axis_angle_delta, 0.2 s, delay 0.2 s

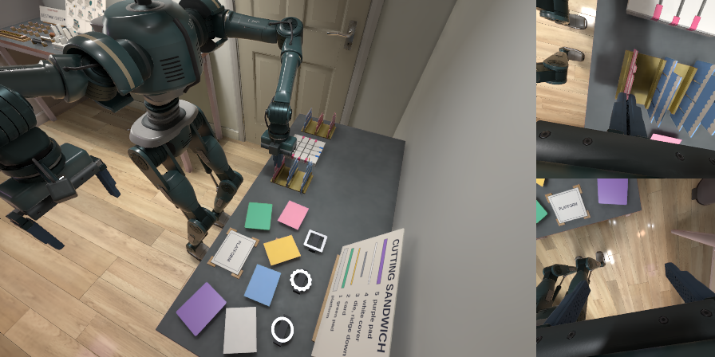R 281 -506 1131, 0 0 -100, 0 -100 0, 110. L 441 4 873, 1 0 -100, 100 1 1, 1. Base. Camera 683 -596 1513, -28 60 -75, 90 43 0

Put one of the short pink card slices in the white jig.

left position: 0.0 0.0 0.9; gripper: 0.0
